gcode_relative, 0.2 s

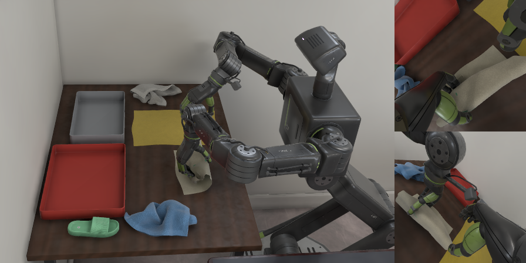R 412 -110 964, 4 0 -100, 96 26 4, 70, tips 15 4 124, 21 89 125, 4 89 125, -13 90 122, -27 92 108. L 421 22 852, -56 -1 -83, -83 0 56, 58, tips 15 -5 124, 21 -78 126, 4 -77 125, -13 -70 122, -28 -72 109. Base. Camera 640 1390 1935, -12 -82 -56, -99 11 6

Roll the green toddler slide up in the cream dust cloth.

T1 G91 G1 X-2.0 Y0.5 Z0.9 A0.4 B-1.4 C0.0 S70.2
T2 G91 G1 X0.8 Y-0.4 Z0.8 A0.0 B5.3 C0.0 S43.5
